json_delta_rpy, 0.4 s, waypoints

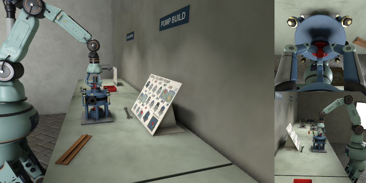R 452 -31 1050, 1 0 -100, -51 -86 -1, 17, tips 0 -17 130, 13 8 130, -15 8 130. Base. Camera 412 -1108 1258, 27 94 -22, 96 -27 1

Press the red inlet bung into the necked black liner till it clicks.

{"arm": {"position": {"x": -0.1, "y": 0.0, "z": -2.1}, "rotation": {"roll": 0.0, "pitch": 0.4, "yaw": 0.0}, "grip": 0.13, "thumb": {"thumb_x": 0.0, "thumb_y": -2.1, "thumb_z": -0.1}, "index": {"index_x": 2.0, "index_y": 1.0, "index_z": -0.1}, "middle": {"middle_x": -2.0, "middle_y": 1.0, "middle_z": -0.1}}, "base": {"forward": 0.0, "left": 0.2, "turn_left": 0.0}}
